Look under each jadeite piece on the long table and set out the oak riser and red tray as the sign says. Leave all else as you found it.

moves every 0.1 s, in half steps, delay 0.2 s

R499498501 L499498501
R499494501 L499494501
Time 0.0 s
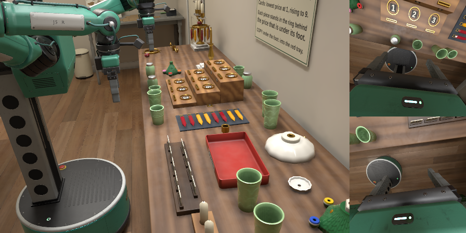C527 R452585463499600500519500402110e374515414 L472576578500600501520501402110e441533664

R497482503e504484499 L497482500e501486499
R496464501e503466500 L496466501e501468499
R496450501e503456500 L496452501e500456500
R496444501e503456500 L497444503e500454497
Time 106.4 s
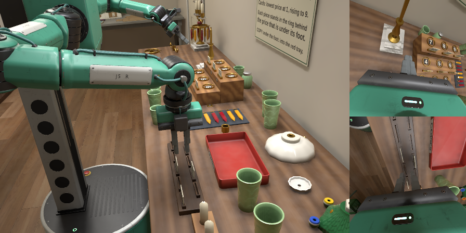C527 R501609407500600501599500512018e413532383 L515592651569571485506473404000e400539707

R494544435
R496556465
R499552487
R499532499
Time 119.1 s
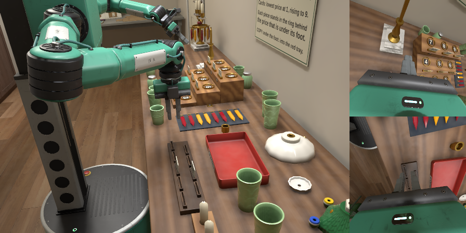C527 R496609460500600500599500513018e443540388 L515592651569571485506473404000e400539707

R499500387
R499504390e433486490
R499524407
R501544431
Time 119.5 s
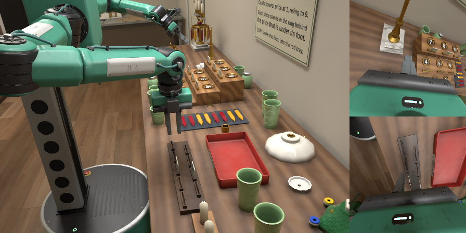C527 R496609436500600500599500512018e424535384 L515592651569571485506473404000e400539707

R498556462
R498554484
R499534499
hold
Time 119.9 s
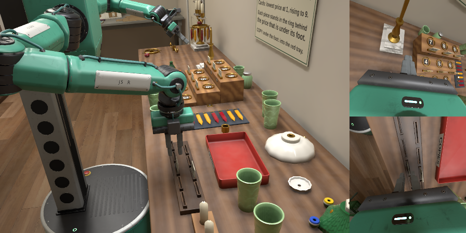C527 R496619424500600500599500512018e417533383 L515592651569571485506473404000e400539707

hold
hold
hold
hold
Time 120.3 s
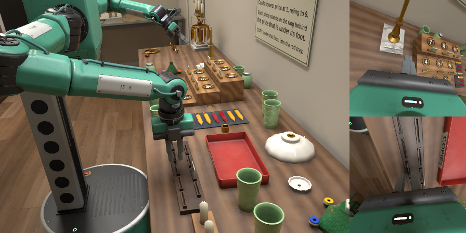C527 R496622423500600500599500512018e419534383 L515592651569571485506473404000e400539707

hold
R500496503
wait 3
R504514501
R509528503
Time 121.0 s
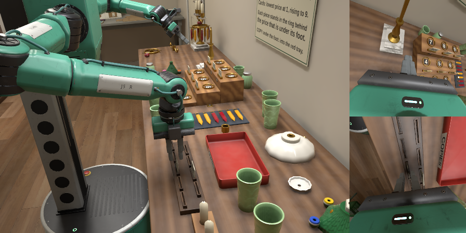C527 R497621424500600500599500512018e419534383 L515592651569571485506473404000e400539707

R506536503501498501500
R500532500
R497520500500500500500
hold
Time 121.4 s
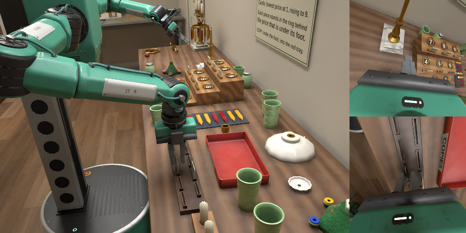C527 R498626424500600500599500513018e422535383 L516592651569571485506473404000e400539707

hold
R499498499500500500482
hold
hold
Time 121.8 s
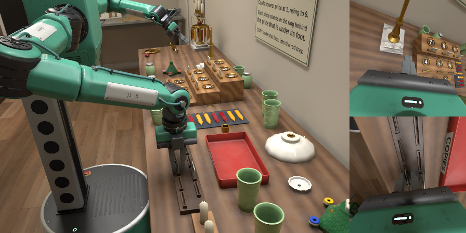C527 R498629424500600500599500513018e423535384 L515592651569571485506473404000e400539707

R499498501
hold
hold
hold
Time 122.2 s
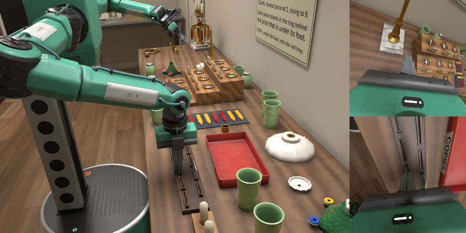C527 R498629424500600500599500513001e423535384 L515592651569571485506473404000e400539707

R497488500
R497474500
R499456501
R497442503
R497432509
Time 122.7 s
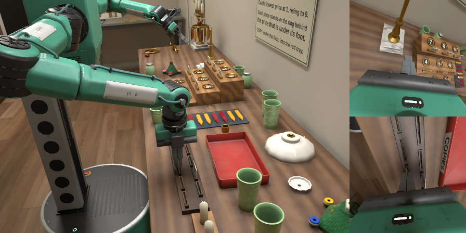C527 R498626424500600500599500513001e422535383 L516592651569571485506473404000e400539707

R497430520
R497434542501500499500
R496444564503500500500
R495462588
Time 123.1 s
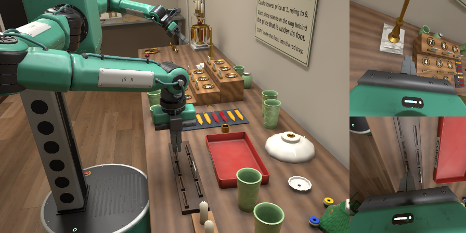C527 R498612427500600500599500513001e419533383 L515592651569571485506473404000e400539707

R496480603504500501500
R495492610
R494498612504500501500
R494500612
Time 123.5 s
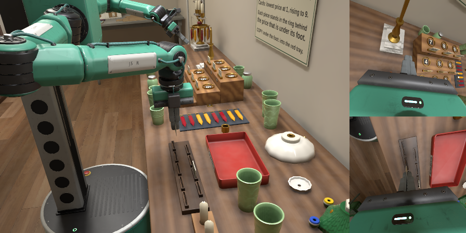C527 R497605443500600502599500513001e426535384 L515592651569571485506473404000e400539707

R494498612506500500500e593518525
R494498612
R495496610506498500500
R492500613
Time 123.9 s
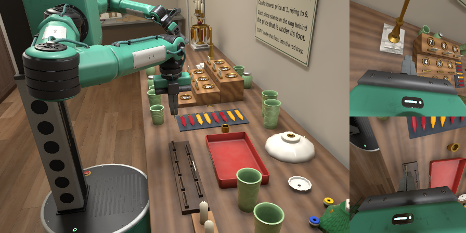C527 R496605466499600504599500513001e444540388 L516592651569571485506473404000e400539707

R494498612504500501500
R495498613504500501500
R494498612
R494498612504500499500e598516586
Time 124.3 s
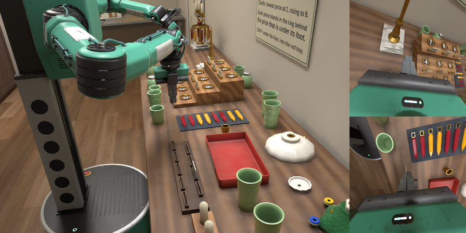C527 R495605490499600507599500513001e465544398 L515592651569571485506473404000e400539707

R494498612506500500500
R495498610506500500500
R492498610
R494498612504500501500
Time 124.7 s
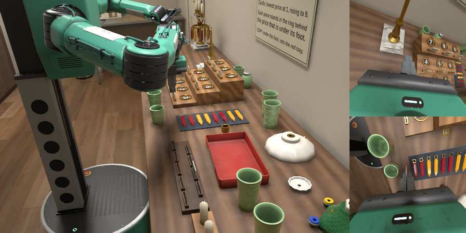C527 R494605513499600509599500513001e486548416 L516592651569571485506473404000e400539707

R494498612506500500500
R494498609506500500500
R492498608e546506604
R494498609504498501500
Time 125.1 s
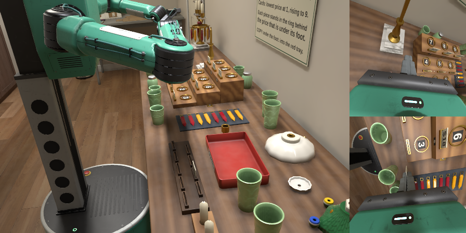C527 R493605537498599512599500513001e501553438 L515592651569571485506473404000e399539707

R495498610506498500500
R495506605
R493516595504500499500
R495530574
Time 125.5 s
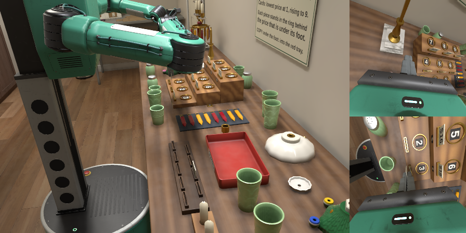C527 R492605560498599514599500514001e509555461 L515592651569571485506473404000e399539707

R496540550503500500500
R497548525
R499552513
R499554504
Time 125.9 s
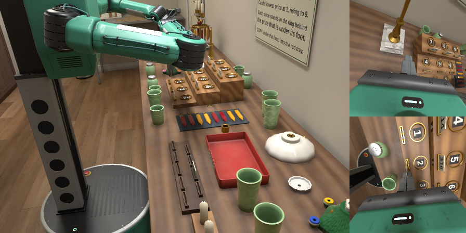C527 R491611577498599516599500514001e510559477 L515592651569571485506473404000e399539707

R500546500
R499528499
hold
hold
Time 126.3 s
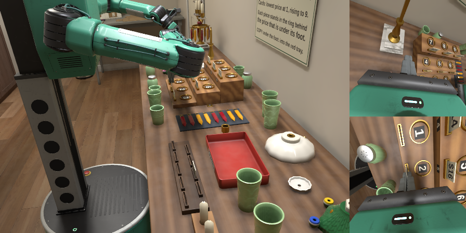C527 R491622579497599516599500514001e509565478 L515592651569571485506473404000e399539707

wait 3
R499500496
hold
R499498496
hold
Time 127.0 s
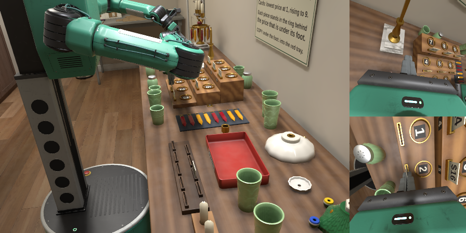C527 R491623579498599516599500514001e509566478 L515592651569571485506473404000e399539707

hold
hold
R499502499
R499506499501502499500
R499510499
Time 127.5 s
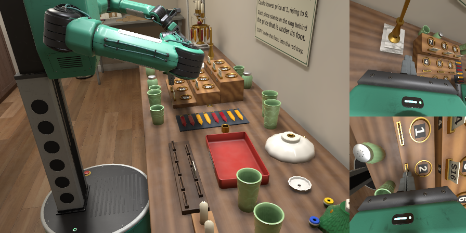C527 R491623579498599516599500514001e509566478 L515592651569571485506473404000e399539707

R497510497e500500500
R499508496
R499508493499500501500
R499512493492500500500
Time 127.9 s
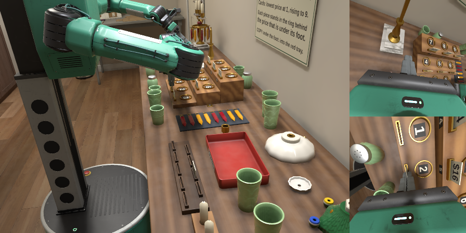C527 R491625579499599517599499513001e508567478 L515592651569571485506473404000e399539707

R497516494484500499500
R500498497504500501500
hold
hold
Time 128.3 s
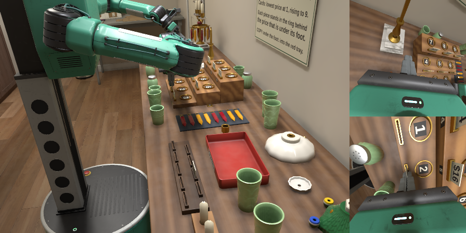C527 R491625579499599511599499514001e509565481 L515592651569571485506473404000e399539707

hold
hold
hold
R499496499
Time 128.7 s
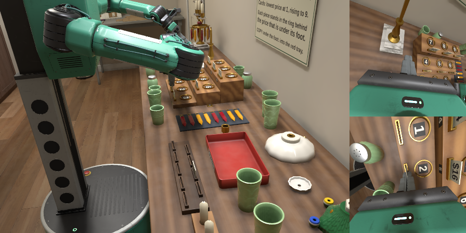C527 R491625578498599517599500513001e508566477 L515592651569571485506473404000e400539707

hold
R499496499
hold
hold
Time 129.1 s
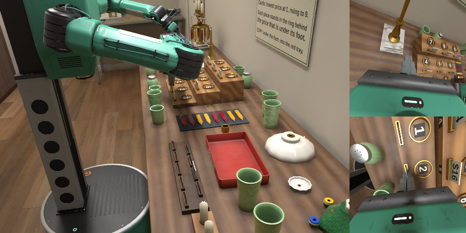C527 R491624579498599517599500513001e509566478 L515592651569571485506473404000e399539707

hold
R499498496
hold
R499498496
R499498496
R499498496
R499498496
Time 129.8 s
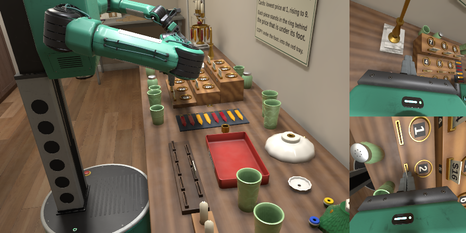C527 R491624578498599517599500513001e509566477 L515592651569571485506473404000e399539707

R499498496
R499498496
R499498496
hold
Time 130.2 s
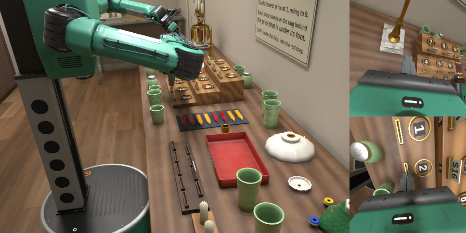C527 R491624578498599517599500513001e508566477 L515592651569571485506473404000e399539707

R499498496
hold
R499498496
hold
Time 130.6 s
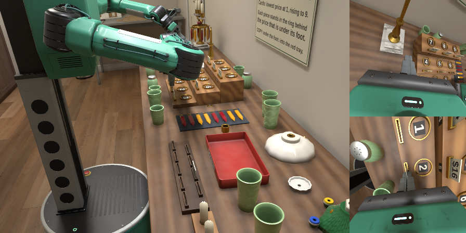C527 R491624577498599517599500513001e508566476 L515592651569571485506473404000e399539707

R501498496
hold
hold
R497500497
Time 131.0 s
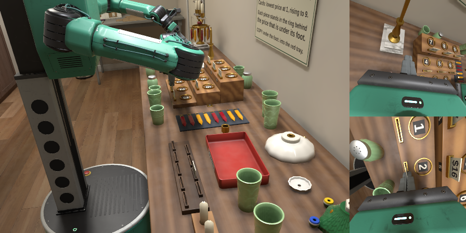C527 R492624577498599517599500513001e508566476 L515592651569571485506473404000e399539707

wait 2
R499498499
hold
R499494499
R499490499
hold
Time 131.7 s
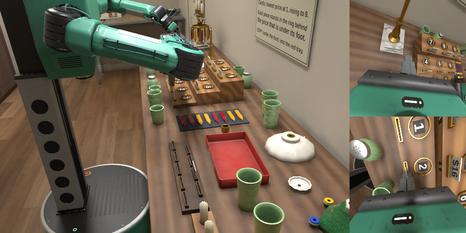C527 R492624577498599517599500513001e508566476 L515592651569571485506473404000e399539707

hold
hold
R499500501
R497500506
R494500509
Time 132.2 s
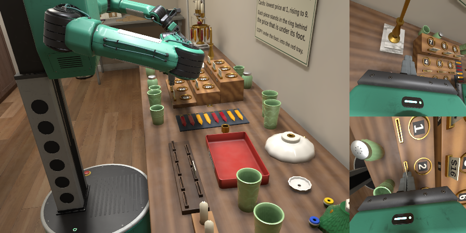C527 R492623577498599517599500513001e509566476 L515592651569571485506473404000e399539707

R496500510
R497504506
R499506501
R497508497
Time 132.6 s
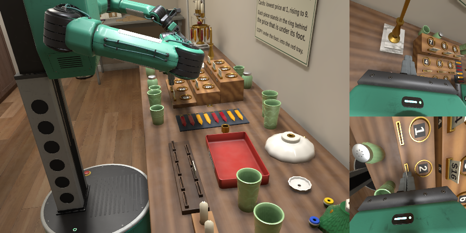C527 R491624579498599517599500513001e509566478 L515592651569571485506473404000e399539707

R499506493
R499506493496500499500
R499510496487500499500
R499514499482500499500
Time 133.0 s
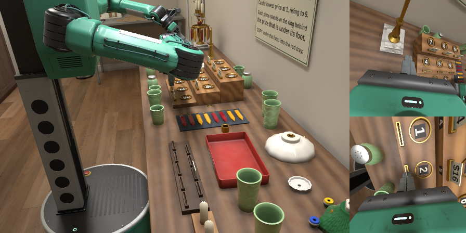C527 R491625579498598517599500514001e508567478 L515592651569571485506473404000e399539707

R499516499480500497500
R500498497507500501500
hold
hold
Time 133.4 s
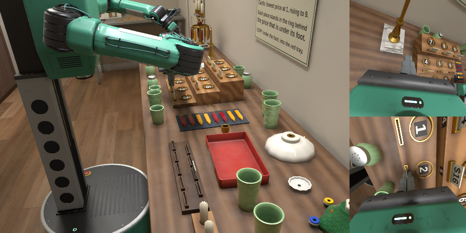C527 R491626579500600506599499514001e509565484 L515592651569571485506473404000e400539707

R497498500501500499500
hold
R497498500
R499496496
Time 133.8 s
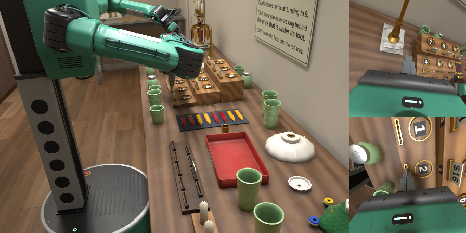C527 R491625579499599513599500513001e509566480 L516592651569571485506473404000e400539707

R499494496
hold
hold
hold
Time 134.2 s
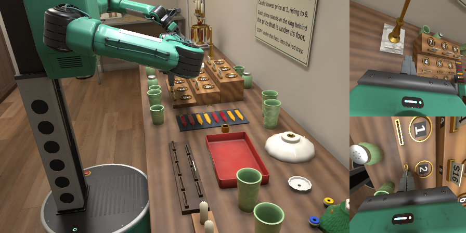C527 R491625579499599513599499514001e509566480 L515592651569571485506473404000e399539707

hold
R500498497
hold
R500498497
R499498496
hold
R499498496
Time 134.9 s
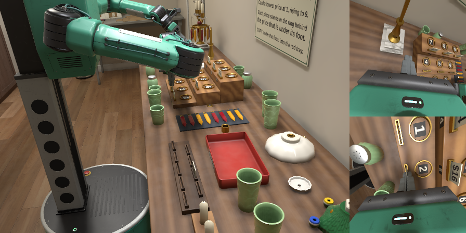C527 R491625579499599513599499514001e509566480 L515592651569571485506473404000e399539707

hold
R499498496
R499498496
R500498494
hold
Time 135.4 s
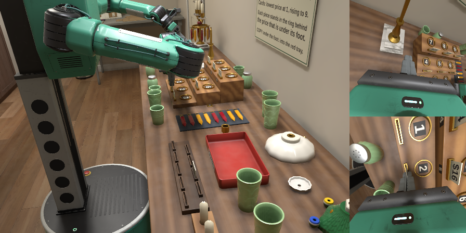C527 R491625578499599513599499514001e509566480 L515592651569571485506473404000e399539707

hold
R499498496
hold
hold
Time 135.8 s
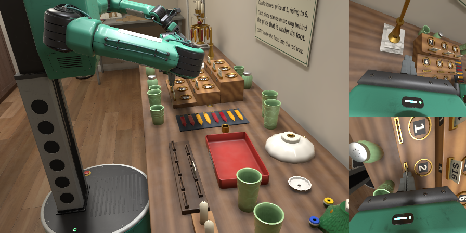C527 R492625578499599513599499514001e509566479 L515592651569571485506473404000e399539707

R499500496
hold
hold
R499498499
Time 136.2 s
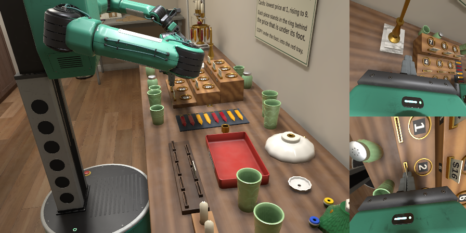C527 R492625577499599513599499514001e509566479 L515592651569571485506473404000e399539707

hold
R499496499
R499492499
R499490499
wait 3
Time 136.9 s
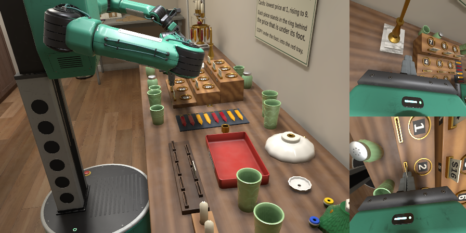C527 R492624577499599513599499513001e509565479 L515592651569571485506473404000e399539707

R497498500
R497500506504500501500
R496500510507500501500
R494502509507500501500
R496506504
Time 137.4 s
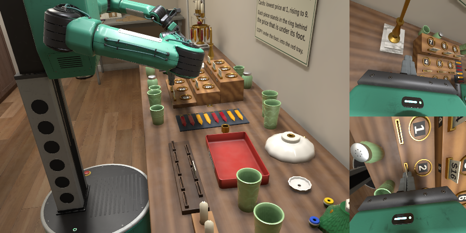C527 R491624578498599514599500513001e509565479 L515592651569571485506473404000e399539707

R499508499
R499508496
R499506493499500499500
R500506494493500499500
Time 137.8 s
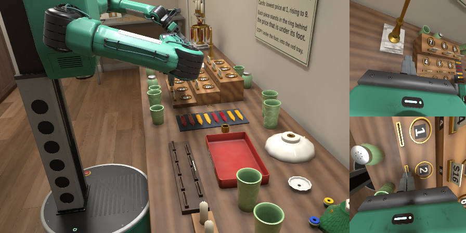C527 R491625579498599517599500514001e508567479 L515592651569571485506473404000e399539707

R499508499486500497500
R499508501482500499500
R500508503480500497500
R499506501483500497500
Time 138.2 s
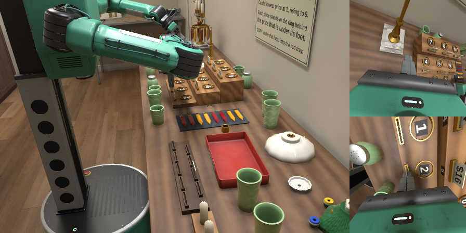C527 R491627579499600510599500514001e508567481 L515592651569571485506473404000e399539707

hold
R500500500497500497500
hold
R499498499500500500500
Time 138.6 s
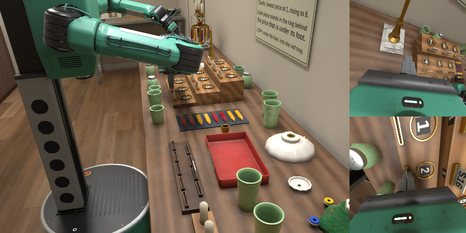C527 R491628579500600500599500514001e509565488 L515592651569571485506473404000e400539707

hold
hold
R499498499501500499517
hold
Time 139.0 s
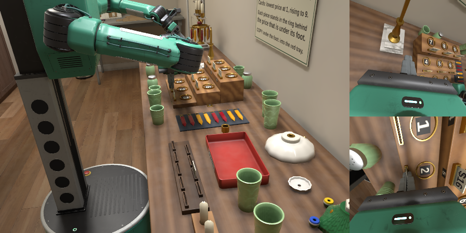C527 R491628579500600500599500514001e509565488 L515592651569571485506473404000e400539707

R499498499500500500500
hold
hold
hold
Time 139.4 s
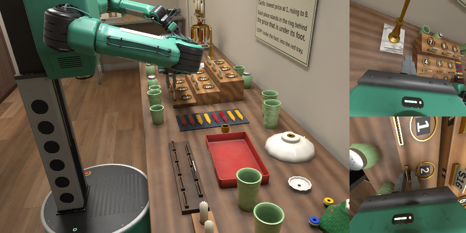C527 R491628579500600500599500514018e509565488 L515592651569571485506473404000e399539707

R499470499
R499442496
R500422486e513454487
R501422467
R505436438
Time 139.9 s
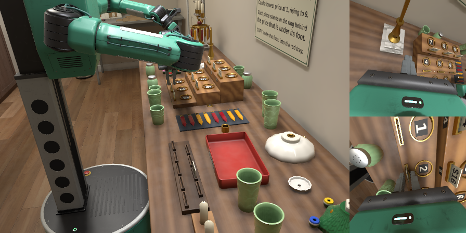C527 R491622579500600500599500514018e510562488 L515592651569571485506473404000e399539707

R508460409
R511480392
R511494387
R509500385
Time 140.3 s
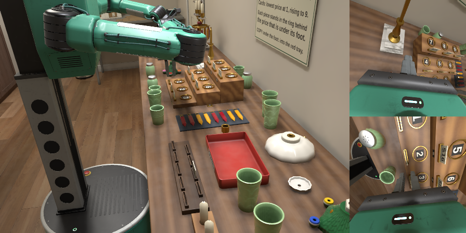C527 R492610568500600500599500514018e511555477 L515592651569571485506473404000e400539707

R509500385
R511498387e463486384
R511498387e455480386
R511498387
